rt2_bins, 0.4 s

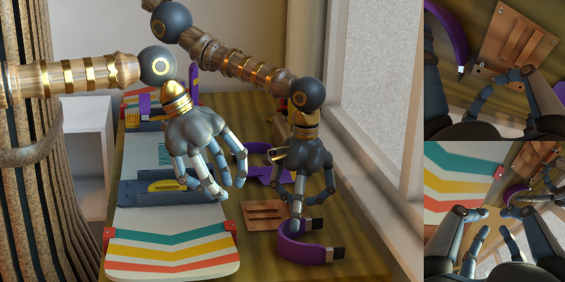R 375 -319 187, 46 -12 -88, 86 -21 47, 42, tips 0 -31 179, 31 0 179, 0 30 178, -31 0 179. L 585 -143 40, 0 0 -100, -95 33 0, 14, tips 0 17 163, 146 0 157, 0 -17 163, -146 0 157. Base. Camera 264 -1424 743, 7 92 -38, 100 -8 -1

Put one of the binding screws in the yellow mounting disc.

0 128 128 128 128 128 128 194 128 128 128 128 128 128 128 128 128 128 128 128 127 126 121 128 128 127 236 128 128 128 128 128 128 128 128 128 128 128 128 128 128 128
